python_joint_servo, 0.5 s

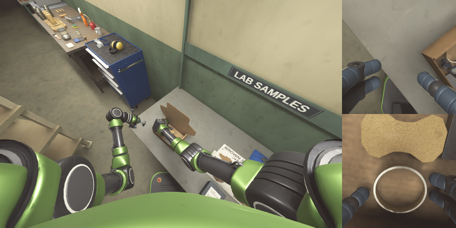R joints -39 22 48 -43 -60 -95, 525 55 21, 1 0 -100, -89 46 0, 73, tips 0 -46 145, 12 44 146, -12 44 147. L joints 17 1 103 48 -103 87, 490 245 186, 15 -9 -99, 7 -99 10, 44, tips 0 31 146, 12 -30 146, -12 -30 147. Torso joints 783. Base. Head 0 58. Camera 103 2 974, 53 0 -85, 0 -100 0
right.servo_j([-0.683, 0.390, 0.845, -0.752, -1.051, -1.652])
right.gripper.move(0.073)
right.move_thumb(0.000, -0.046, 0.145)
right.move_index(0.012, 0.044, 0.146)
right.move_middle(-0.012, 0.044, 0.147)
left.servo_j([0.295, 0.022, 1.803, 0.829, -1.795, 1.512])
left.gripper.move(0.044)
left.move_thumb(0.000, 0.031, 0.146)
left.move_index(0.012, -0.030, 0.146)
left.move_middle(-0.012, -0.030, 0.147)
torso.move(0.783)
base.move(0.000, 0.000, 0.000)
head.move(-0.001, 1.012)

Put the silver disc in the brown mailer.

right.servo_j([-0.682, 0.367, 0.927, -0.731, -1.094, -1.697])
right.gripper.move(0.074)
right.move_index(0.012, 0.045, 0.146)
right.move_middle(-0.012, 0.045, 0.147)
left.move_index(0.012, -0.029, 0.147)
left.move_middle(-0.012, -0.030, 0.146)
